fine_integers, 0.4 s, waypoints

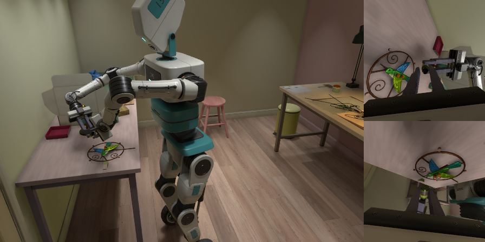R 452 -211 897, -21 79 -58, -97 -26 0, 24. L 443 -174 915, 21 -80 -56, 33 -48 81, 29. Base. Camera 563 1150 1579, -40 -81 -43, -89 45 -2
45236,-21086,89686,-18934,14492,9719,2388,44282,-17443,91451,21096,4855,388,2875,0,0,0

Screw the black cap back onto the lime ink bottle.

45230,-21100,89622,-18940,14508,9713,2062,43278,-13962,94046,21083,4922,364,2875,5,-1,-5
